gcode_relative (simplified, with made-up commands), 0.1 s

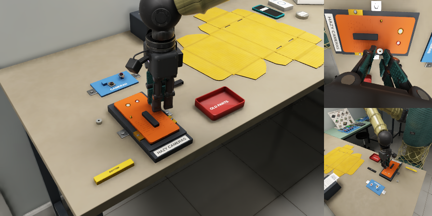R 744 33 49, 0 0 -100, 99 -13 0, 21. Base. Camera 205 328 536, 67 -37 -64, -48 -88 1

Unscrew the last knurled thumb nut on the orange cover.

G91 G1 X-2.8 Y1.2 Z0.3 A0.0 B0.0 C-11.6 S21.3
